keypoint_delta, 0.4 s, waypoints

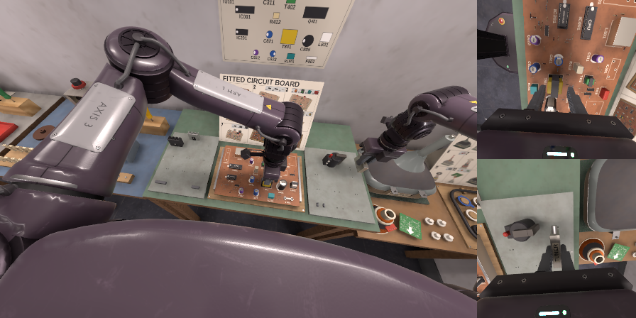R 488 543 313, 0 100 0, 99 0 -15, 15. L 107 542 254, 1 100 0, 15 0 99, 43. Base. Camera 633, 0 85 52, 100 0 0

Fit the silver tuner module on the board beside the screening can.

R402434514508499498494499500 L422484560498501488501501510 B500500500
